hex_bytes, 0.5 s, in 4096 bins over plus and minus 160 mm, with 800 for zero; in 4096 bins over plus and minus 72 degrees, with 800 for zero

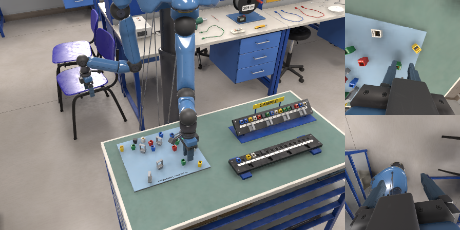R -573 1156 1724, 0 100 0, -53 0 85, 94. L 47 1080 1051, 1 100 -6, 39 -6 -92, 32. Base. Camera 1148, -2 62 78, 100 3 0

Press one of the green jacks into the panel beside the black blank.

80080080080080080000070E7A581581F8037FCA95800800800
